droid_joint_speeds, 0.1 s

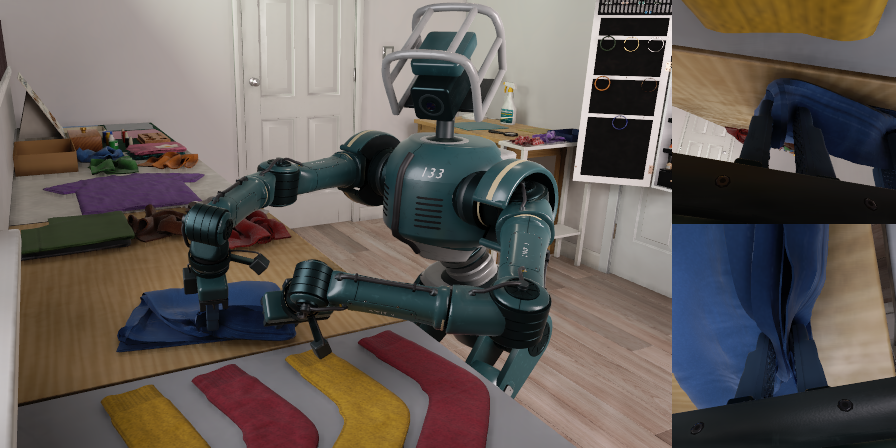R joints 93 -10 -96 31 88 -106 -120, 567 -33 840, -11 -29 -95, 33 89 -32, 17. L joints 73 39 -74 90 120 -70 -67, 460 46 836, -23 -73 -65, 95 -32 2, 18. Torso joints 246. Base. Camera 988 896 1337, -57 -76 -30, -80 60 1

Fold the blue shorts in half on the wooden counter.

[0.00, -0.03, 0.00, -0.07, 0.00, -0.01, -0.04, 0.71, 0.01, 0.00, -0.01, 0.02, -0.03, 0.00, 0.04, 0.75, 0.000, 0.000, 0.000, 0.00]
